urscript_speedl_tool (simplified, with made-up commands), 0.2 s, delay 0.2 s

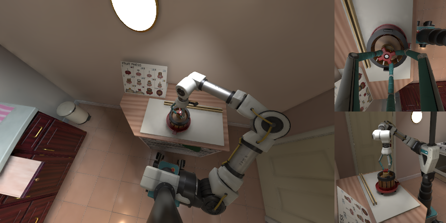R 87 732 350, 0 100 0, -72 0 -70, 40, tips 0 -29 199, 22 11 199, -20 16 199. Base. Camera 946, 0 90 45, 100 0 0

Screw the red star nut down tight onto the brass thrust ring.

speedl(in_tool([0.000, 0.000, 0.000, 0.00, 0.00, 0.00]), a=5)
rq_move(192)
set_thumb([0.000, -0.009, 0.002])
set_index([0.011, 0.006, 0.001])
set_middle([-0.009, 0.007, -0.003])
set_base([0.000, 0.000, 0.00])
